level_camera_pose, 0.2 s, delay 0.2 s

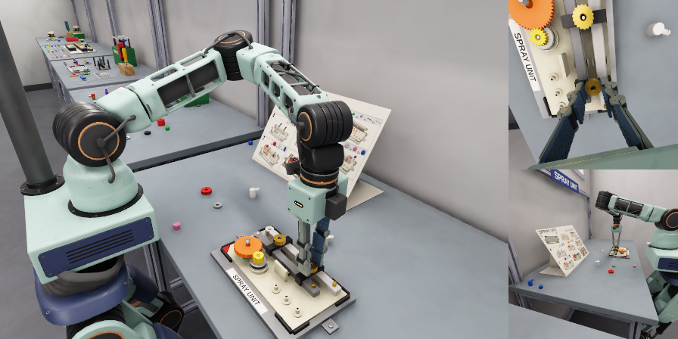R 106 455 478, 0 100 0, 75 0 66, 25. Base. Camera 525, -1 47 88, 100 1 0
R526614369500600500575500566025 B500500500

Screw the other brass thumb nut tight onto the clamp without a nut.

R527614370500600500575500566036
